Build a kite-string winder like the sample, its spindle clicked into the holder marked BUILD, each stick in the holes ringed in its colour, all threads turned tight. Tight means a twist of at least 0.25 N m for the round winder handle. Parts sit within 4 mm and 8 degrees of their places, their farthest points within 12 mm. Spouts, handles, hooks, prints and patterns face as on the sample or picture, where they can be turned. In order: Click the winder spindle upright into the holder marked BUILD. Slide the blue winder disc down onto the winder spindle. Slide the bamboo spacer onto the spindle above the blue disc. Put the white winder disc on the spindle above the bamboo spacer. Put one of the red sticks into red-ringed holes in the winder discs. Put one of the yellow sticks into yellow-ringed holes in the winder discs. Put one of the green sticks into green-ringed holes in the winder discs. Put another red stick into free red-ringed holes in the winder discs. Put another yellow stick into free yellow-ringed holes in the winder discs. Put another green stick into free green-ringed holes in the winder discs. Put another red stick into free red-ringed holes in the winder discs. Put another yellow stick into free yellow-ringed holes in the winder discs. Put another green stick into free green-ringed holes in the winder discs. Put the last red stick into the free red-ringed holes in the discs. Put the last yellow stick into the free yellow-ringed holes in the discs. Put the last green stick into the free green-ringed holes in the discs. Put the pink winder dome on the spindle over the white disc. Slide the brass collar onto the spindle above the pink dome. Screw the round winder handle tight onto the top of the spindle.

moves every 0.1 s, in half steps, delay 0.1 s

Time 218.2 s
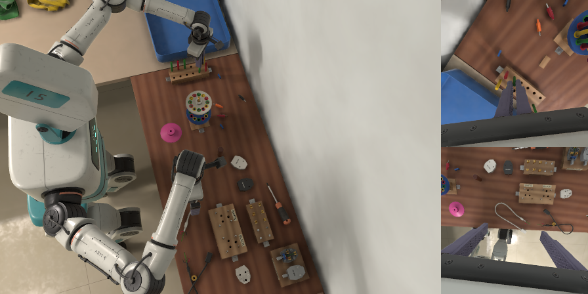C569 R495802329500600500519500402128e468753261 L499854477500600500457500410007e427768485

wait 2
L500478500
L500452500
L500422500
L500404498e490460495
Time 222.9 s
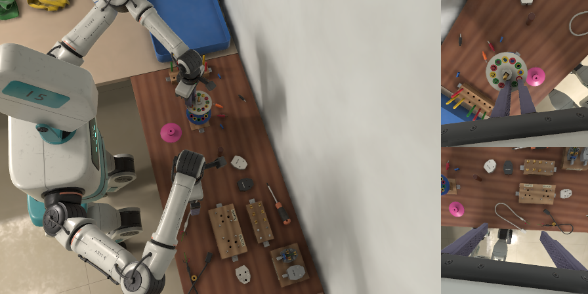C569 R495802329500600500519500402128e468753261 L491835424499600500457499410017e435752472

L482470543
L470486572
L463496592
L463502596
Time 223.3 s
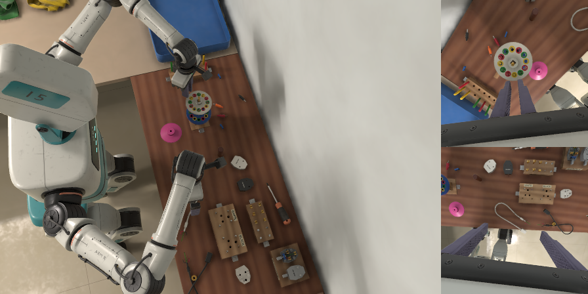C569 R495802329500600500519500402128e468753261 L486829435500600500457500410017e424753482

L476510599e440518541
L494518600
L519528591
L541538582
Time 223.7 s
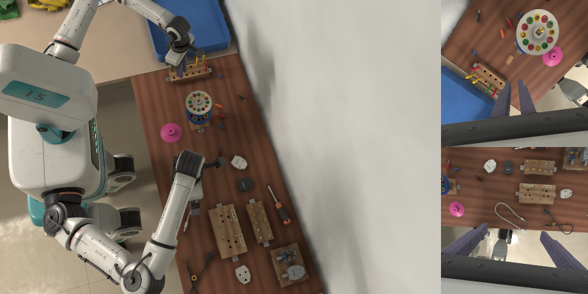C569 R495802329500600500519500402128e468753261 L483832457500600499457499410017e415758488

L560544571
L571546560
L575546552
L570544546
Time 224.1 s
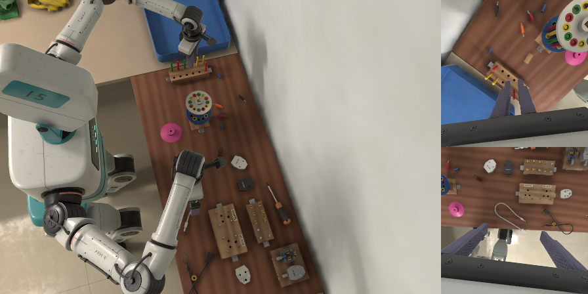C569 R495802329500600500519500402128e468753261 L494840470499600499457499410017e422762486

L554538535
L535534522
L518534509
L508530502
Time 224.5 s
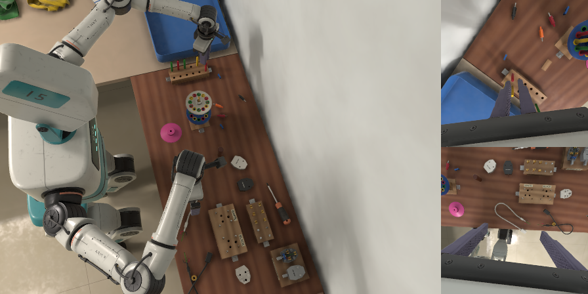C569 R495802329500600500519500402128e468753261 L505850479499600500457499410017e433768481

L502518500
hold
hold
L502500500500500500483
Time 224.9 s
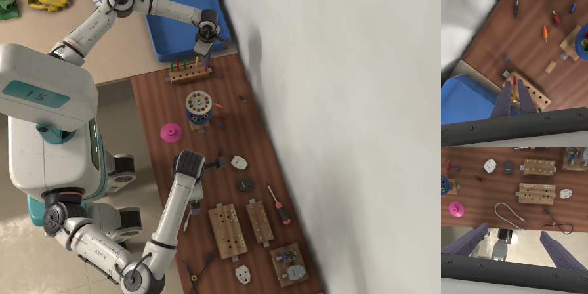C569 R495802329500600500519500402128e468753261 L506853479500600500457500410017e433769481

hold
L500500498
hold
hold
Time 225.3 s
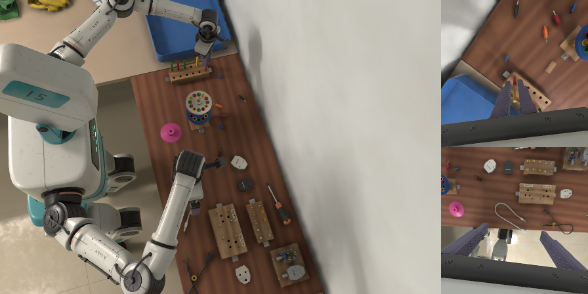C569 R495802329500600500519500402128e468753261 L506853479500600500457500410011e433769481

hold
hold
hold
L500478500
L500452500e494472498
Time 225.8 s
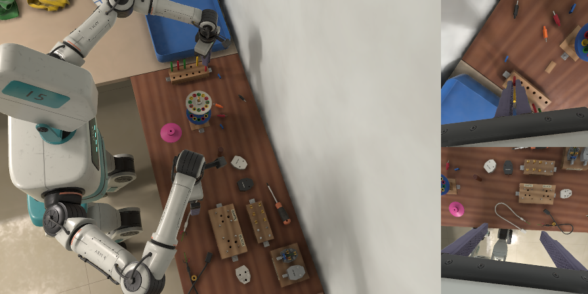C569 R495802329500600500519500402128e468753261 L506852479500600500457500410007e433769481

L500422500
L500404498
L497396488500498500500
L494400472500494500500
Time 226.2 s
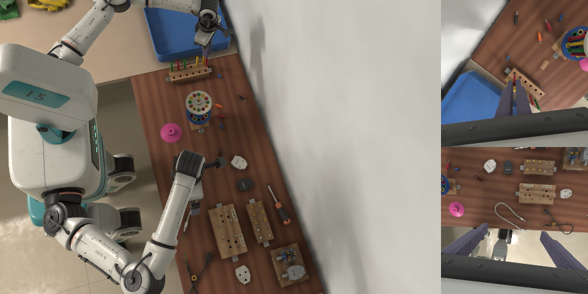C569 R495802329500600500519500402128e468753261 L506835478500600500457500410007e431762480

L487414443500488500500
L480430419500484502500
L477438409500482502500
L477438407500482502500e497456480
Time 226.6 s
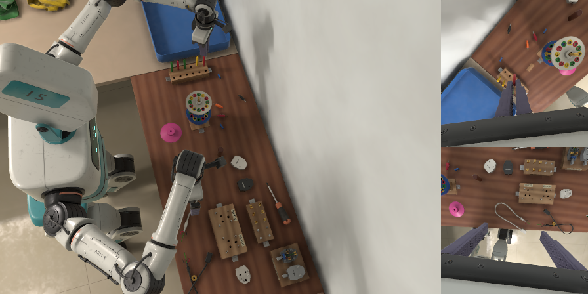C569 R495802329500600500519500402128e468753261 L502816462500600500467500405007e429752478

L479438409498482500500e499454476
L479438409498482500500
L477440407498482502500
L477446405500482502500
